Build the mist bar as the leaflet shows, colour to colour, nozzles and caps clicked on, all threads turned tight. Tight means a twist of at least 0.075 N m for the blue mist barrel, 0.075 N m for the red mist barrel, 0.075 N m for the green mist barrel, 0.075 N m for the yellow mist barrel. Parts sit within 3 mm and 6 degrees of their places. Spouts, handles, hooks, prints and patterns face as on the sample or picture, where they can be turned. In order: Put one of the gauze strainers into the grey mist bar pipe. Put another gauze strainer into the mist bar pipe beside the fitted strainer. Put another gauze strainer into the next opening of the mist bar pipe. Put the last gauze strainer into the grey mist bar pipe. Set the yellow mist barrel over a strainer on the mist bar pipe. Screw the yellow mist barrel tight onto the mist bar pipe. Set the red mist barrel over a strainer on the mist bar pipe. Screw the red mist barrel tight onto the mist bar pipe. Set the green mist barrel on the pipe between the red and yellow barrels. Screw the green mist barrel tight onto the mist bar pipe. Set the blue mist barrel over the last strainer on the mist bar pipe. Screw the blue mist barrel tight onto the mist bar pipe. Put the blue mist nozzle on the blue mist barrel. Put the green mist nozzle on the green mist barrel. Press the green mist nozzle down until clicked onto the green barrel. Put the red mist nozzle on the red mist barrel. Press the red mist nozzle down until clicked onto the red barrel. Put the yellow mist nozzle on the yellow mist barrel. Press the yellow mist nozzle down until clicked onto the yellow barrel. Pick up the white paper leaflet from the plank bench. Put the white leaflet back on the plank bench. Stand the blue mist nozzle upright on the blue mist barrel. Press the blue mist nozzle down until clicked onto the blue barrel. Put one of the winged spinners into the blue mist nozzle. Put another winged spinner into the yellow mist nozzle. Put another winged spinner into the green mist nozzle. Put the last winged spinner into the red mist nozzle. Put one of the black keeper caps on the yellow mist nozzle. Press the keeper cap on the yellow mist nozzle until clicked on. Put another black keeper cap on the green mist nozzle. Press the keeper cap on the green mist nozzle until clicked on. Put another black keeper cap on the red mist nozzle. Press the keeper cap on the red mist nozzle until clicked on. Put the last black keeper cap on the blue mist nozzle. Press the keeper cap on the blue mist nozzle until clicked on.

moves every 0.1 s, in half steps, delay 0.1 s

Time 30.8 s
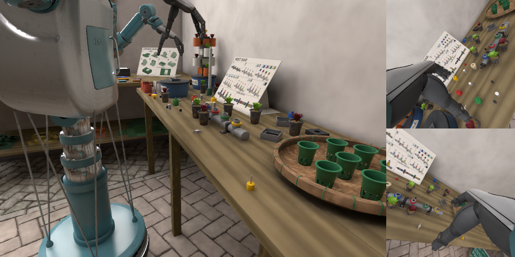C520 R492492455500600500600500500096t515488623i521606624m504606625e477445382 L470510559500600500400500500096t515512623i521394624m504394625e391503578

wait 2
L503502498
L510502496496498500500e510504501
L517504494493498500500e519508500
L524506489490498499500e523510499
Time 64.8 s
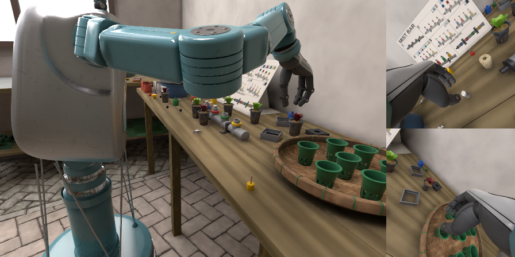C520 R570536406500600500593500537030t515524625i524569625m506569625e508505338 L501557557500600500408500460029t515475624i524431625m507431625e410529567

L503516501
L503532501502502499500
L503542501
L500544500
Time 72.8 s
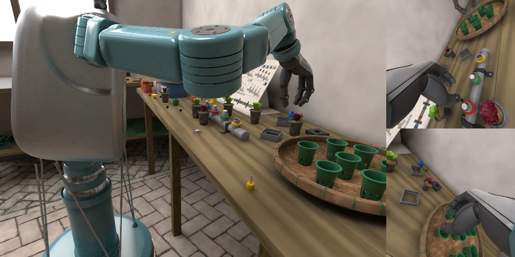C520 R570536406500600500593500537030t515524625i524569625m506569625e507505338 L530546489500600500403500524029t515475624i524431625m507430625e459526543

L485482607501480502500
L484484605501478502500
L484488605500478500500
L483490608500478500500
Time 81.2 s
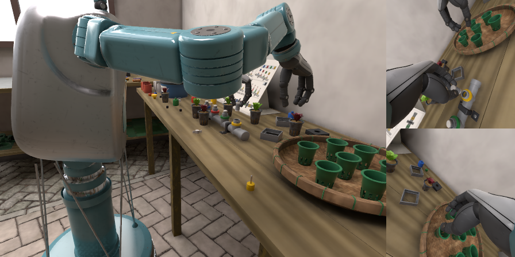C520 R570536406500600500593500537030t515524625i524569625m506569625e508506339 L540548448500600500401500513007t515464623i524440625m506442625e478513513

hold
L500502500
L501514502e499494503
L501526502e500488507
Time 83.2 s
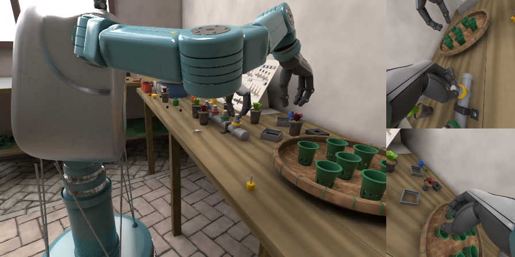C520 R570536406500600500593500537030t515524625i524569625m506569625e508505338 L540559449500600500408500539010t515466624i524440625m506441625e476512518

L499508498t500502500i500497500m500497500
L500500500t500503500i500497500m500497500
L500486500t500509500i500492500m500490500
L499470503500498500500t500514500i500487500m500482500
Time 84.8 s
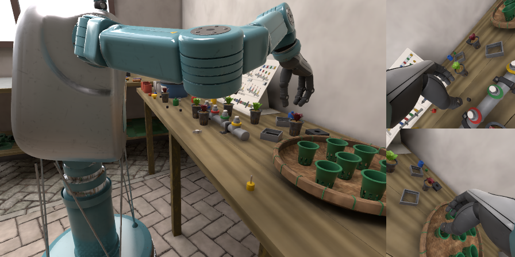C520 R570536406500600500593500537030t515524625i524569625m506569625e507505338 L537544493500600499403500474047t515484624i524422625m507422626e465504543

L494496587501464502500e475488532
L494496587500464500500
L494498587500464500500
L494498587503464501500
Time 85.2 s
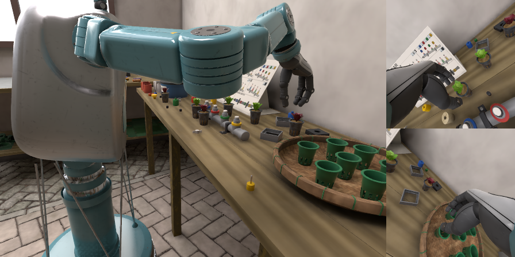C520 R570536406500600500593500537030t515524625i524569625m506569625e508506338 L535543512500600499414500449047t515484624i524422625m507422626e460503549

L493500585503464501500
L493502585500462500500
L494502587500464500500e480494517
L494504587500464500500e484492515
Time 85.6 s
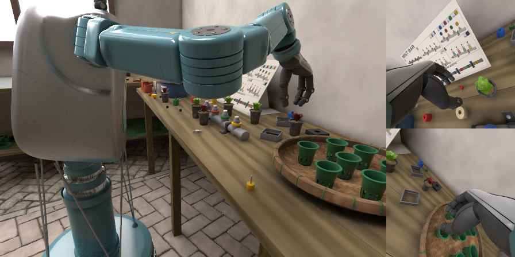C520 R570536406500600500593500537030t515524625i524569625m506569625e508505338 L534544528500600500429500430047t515484624i524422625m507422626e457503553

L493504585500464500500
L493508585500464500500
L494508587502464499500
L491510586503464501500
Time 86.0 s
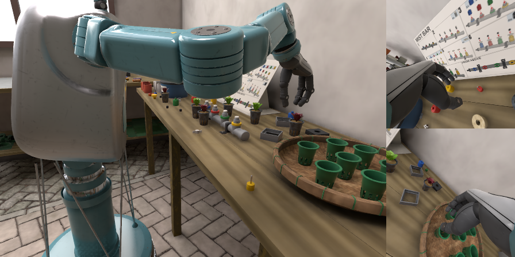C520 R570536406500600500593500537030t515524625i524569625m506569625e508505338 L532545550500600500453500412047t515484624i524422625m507422626e453503556

L493512585501464502500
L493514585500464500500
L493516585502464499500e503498498
L493518578502466499500
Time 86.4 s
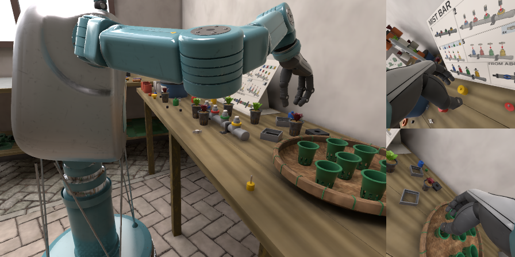C520 R570536406500600500593500537030t515524625i524569625m506569625e508505338 L531548568500600500479500402047t515484624i524422625m507422626e453504556

L497522547502480499500
L500526514
L500516500
L500506500500500500500
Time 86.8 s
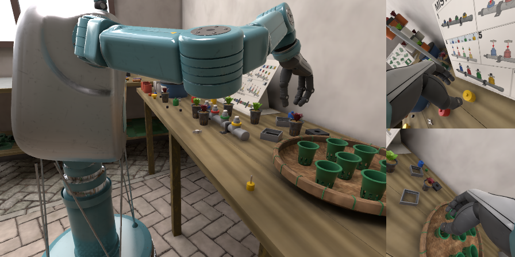C520 R570536406500600500593500537030t515524625i524569625m506569625e508505338 L530552574500600500488500401047t515484624i524422625m507422626e453505555

hold
hold
L502526499
L503554498
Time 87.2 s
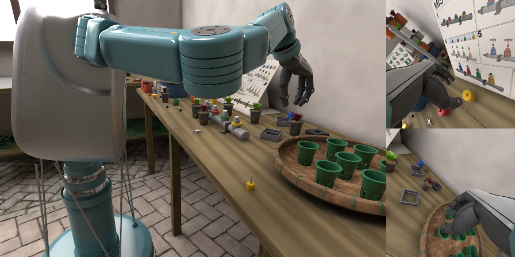C520 R570536406500600500593500537030t515524625i524569625m506569625e508505338 L530555574500600500488500401047t515484624i524422625m507422626e454506555

L503570498
L502570499
L500556500
L499538498
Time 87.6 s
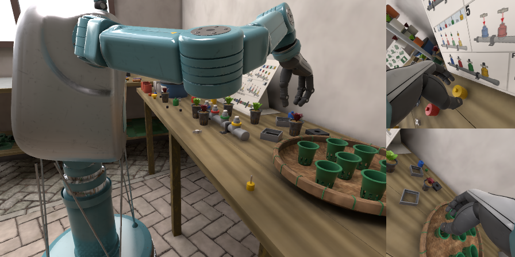C520 R570536406500600500593500537030t515524625i524569625m506569625e508505338 L531569574500600500488500401047t515484624i524422625m507422626e454513553

L500524500
L498516501
hold
hold
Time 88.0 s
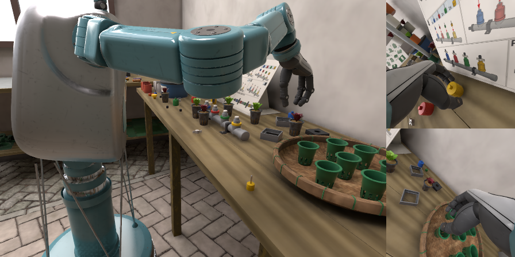C520 R570536406500600500593500537030t515524625i524569625m506569625e508505338 L530572574500600500488500401047t515484624i524422625m507422626e454515553

hold
L500500500t500494500i500505500m500506500
L500502500i500511500m500511500
Lt500494500i500507500m500506500
Lt500496500i500505500m500505500
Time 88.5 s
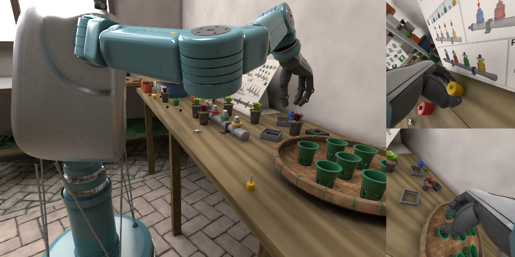C520 R570536406500600500593500537030t515524625i524569625m506569625e508505338 L530573574500600500488500401034t515479624i524430625m507430626e454515553

Lt500496500i500503500
Lt500496500i500502500
Lt500496499i499502500m500503499
L500496500t501491498i499505499m500505498
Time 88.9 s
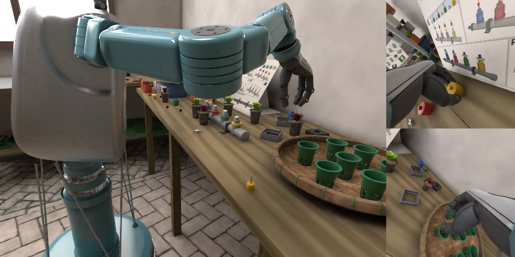C520 R570536406500600500593500537030t515524625i524569625m506569625e508505338 L530573574500600500488500401028t515476625i524432626m506433626e454515552

L500484500t501488497i499507498m500507497e502484503
L502468496500502500500t501490497i499506498m500506498
L503452475500516500500t501490498i499506499
L504442450500528500500
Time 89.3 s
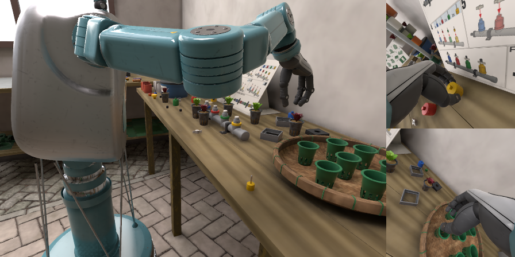C520 R570536406500600500593500537030t515524625i524569625m506569625e508505338 L531566572500600500483500401026t515475624i524433625m507434625e453511554

L505438430500534500500t501489498
L507440417500534500500
L508448408498534501500t500491498i500505499m499504499
L508452405498534501500t500493499i500504499e511476495
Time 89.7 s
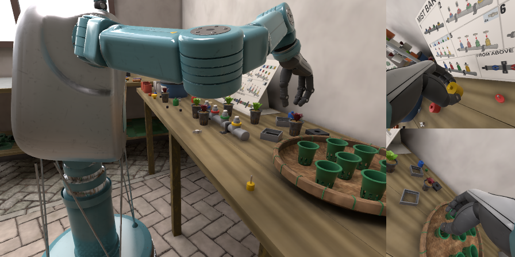C520 R570536406500600500593500537030t515524625i524569625m506569625e508505338 L532554555500600500459500409026t515475624i524433626m506434625e452507556

L508454405500534500500t500494499i500503499m500503499e515474490
L508456405501536502500t500495499
L509460402498536501500t500496499i500502499m500502499
L508462400498534501500m500501500
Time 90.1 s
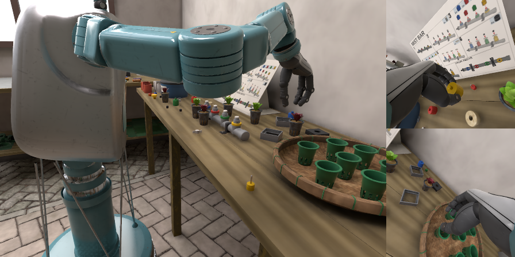C520 R570536406500600500593500537030t515524625i524569625m506569625e507505338 L534544534500600500436500423027t515476624i524434625m506434625e456503553

L508466400498534501500
L509468399500534500500t500492498i499503499m500503499e529480472
L510472396500534500500t500491498i499504499m500504498
L508474398500534500500i499505499
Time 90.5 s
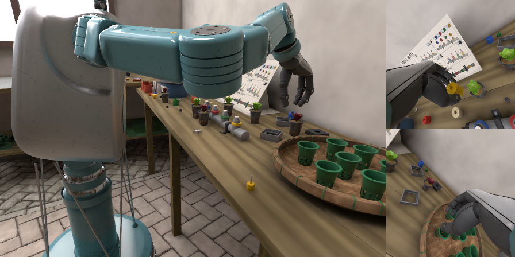C520 R570536406500600500593500537030t515524625i524569625m506569625e508506339 L536537512500600501419500442026t515475624i524433625m506434625e462499547

L508478398498534501500t501490498i499506499m500505499
L510482396498536501500t501489498
L509488395500536500500e533488451
L509492395500534500500t501490498e530488450
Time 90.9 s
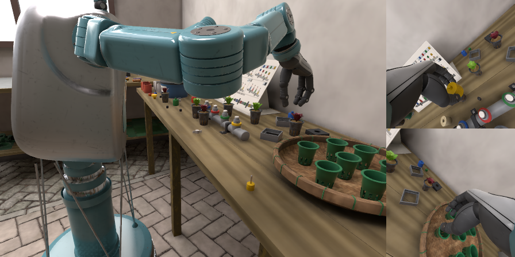C520 R570536406500600500593500537030t515524625i524569625m506569625e508505338 L537533489499600501406500465026t515475624i524433625m506434626e469497537

L509498395499534498500t501492498i499504499m500504498e529496448
L509504395497534499500t501494499m500503499e527502445
L509512395498534501500t500495499i500503499
L508520398500534500500t500495499m500502499
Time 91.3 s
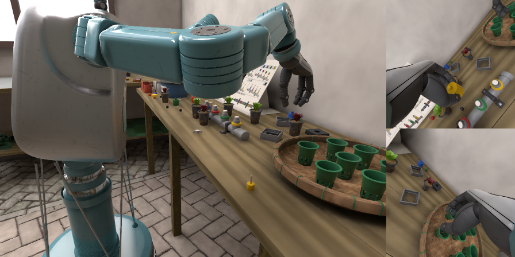C520 R570536406500600500593500537030t515524625i524569625m506569625e507505338 L539534466499600500401499490026t515475624i524433625m507434626e475497525

L508532400499534498500t500495499e520514442
L509538409499532498500e514500451
L505536445500520500500t500493499e508498469
L501526483i499504499m500504499e502506492
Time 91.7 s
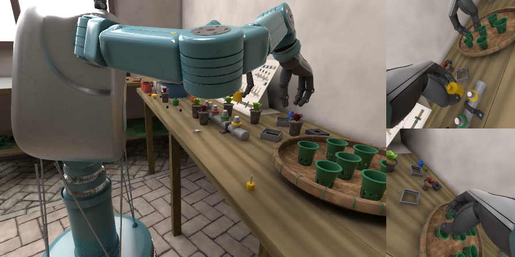C520 R570536406500600500593500536030t515524625i524569625m506569625e508505338 L541541448500600501401500512027t515475624i524433625m507434625e479498514

L500516500t501492498e499508503
L499506503497500499500
L500500500
hold
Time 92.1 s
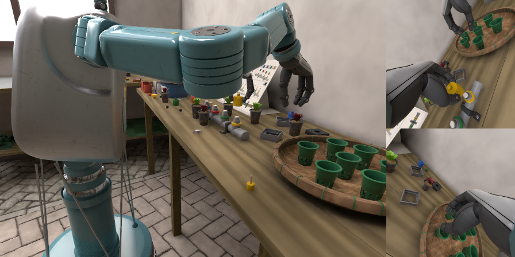C520 R570536406500600500593500537030t515524625i524569625m506569625e508506338 L541543448500600500401500512026t515475624i524433625m507434625e479499514

L500504500t501491498i499505499
L501526502501500497500
L501548502m500505499
L498552501501500497500
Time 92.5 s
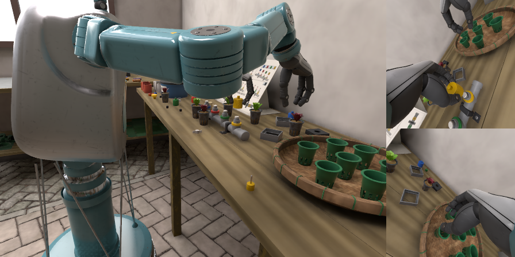C520 R570536406500600500593500537030t515524625i524569625m506569625e508506338 L541547448501600500401501512026t515475624i524433625m507434625e479500515

L498544501
L500534500
L500528500t500492499m499503499
L500522500t500493499i500504499
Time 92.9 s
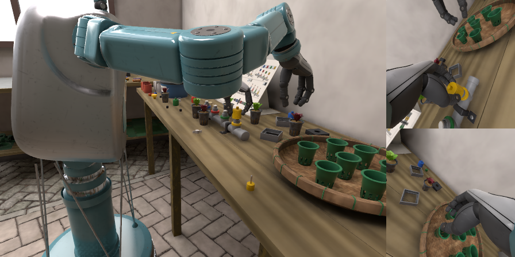C520 R570536406500600500593500537030t515524625i524569625m506569625e508506338 L541556448502600500401502512026t515475624i524434625m507434626e478506515

L500516500500506500500
L500510500500528500500t500494499e495498515
L498506501501552502500t500495499i499503500m500502499
L498506501501566502500t500496499
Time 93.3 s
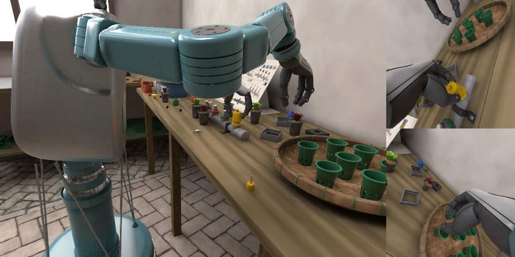C520 R570536406500600500593500537030t515524625i524569625m506569625e508505338 L541558448502600500403502526026t515475624i524434625m506434626e478507516

L500504500500568500500
L500504500500544500500
L501502502500516500500
L501502502500504500500t500495499
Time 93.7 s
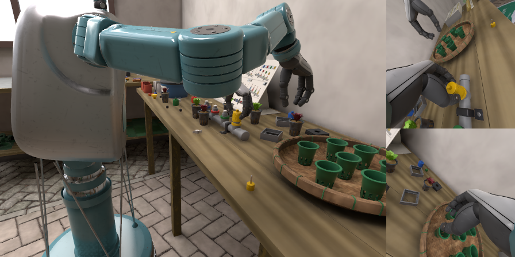C520 R570536406500600500593500537030t515524625i524569625m506569625e507505338 L541558448502600500420502559026t515475624i524433626m506434625e476508520

hold
Lt500494499
Lt500496499
Lt500499500i500501500m500501500
L498502501t500501500i500499500m500499500
Lt500501500i500499500m500498500
Lt500502500i500498500m500498500
Lt500503500i500498500m500498500
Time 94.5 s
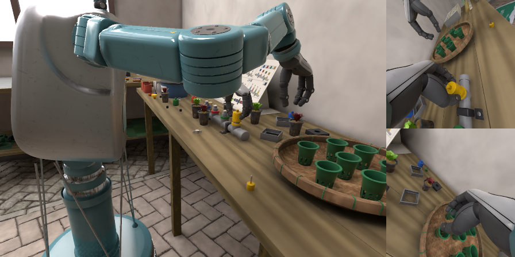C520 R570536406500600500593500537030t515524625i524569625m506569625e507505338 L541559448502600500420502560029t515476624i524432626m506432625e476508520

Lt500506500i500493500m500493500
Lt500504500
hold
hold
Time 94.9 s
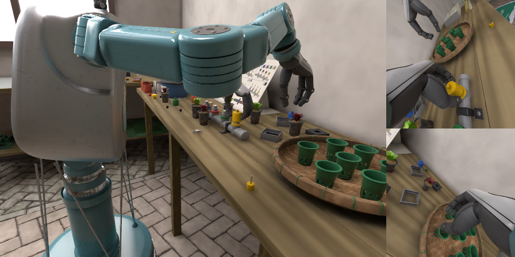C520 R570536406500600500593500537030t515524625i524569625m506569625e507505338 L541559448502600500420502560040t515481624i524425626m506426625e476508520

Lm501500500
L503496498i500501500
L505494497
L507494496
L510494496500498500500
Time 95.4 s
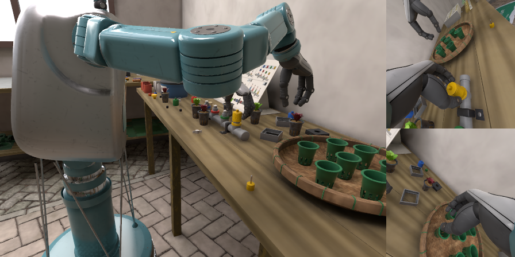C520 R570536406500600500593500537030t515524625i524569625m506569625e507505338 L541558448502600500420502560041t515481624i524425626m507425625e476508519

L526494507500490500500
L546498516500482500500
L551500498500478500500
L542502473500476500500t501497500e515490441
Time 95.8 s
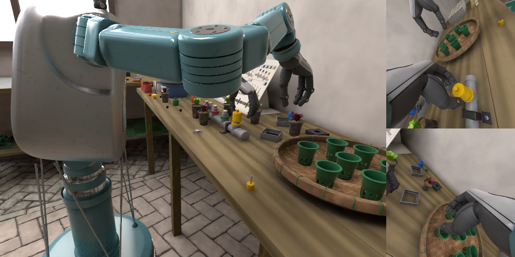C520 R570536406500600500593500537030t515524625i524569625m506569625e507505339 L548557449502600500415501553043t514483624i524426626m507425625e478507514

L517500456499476498500t502497501
L489500453499476498500t504497501
L461502468500478500500
L447504496500476500500t504505501
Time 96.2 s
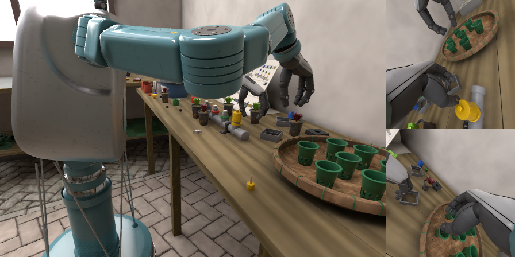C520 R571536406500600500593500537030t515524625i524569625m506569625e508505338 L552557442502600500408502539035t513475624i524426626m507425625e480506507

L457506530500476500500t501506500
L476504551500476500500t500506500
L503504557500476500500t498505500e494494532
L529502550500478500500t496501500
